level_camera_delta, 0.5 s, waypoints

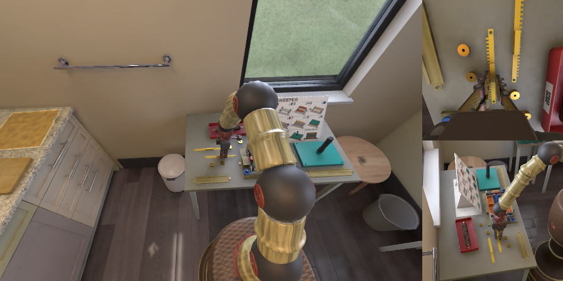R 76 927 591, 0 100 0, -7 0 100, 11. Base. Camera 951, 0 80 60, 100 0 0

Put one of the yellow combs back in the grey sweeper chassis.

R516433495500500500495
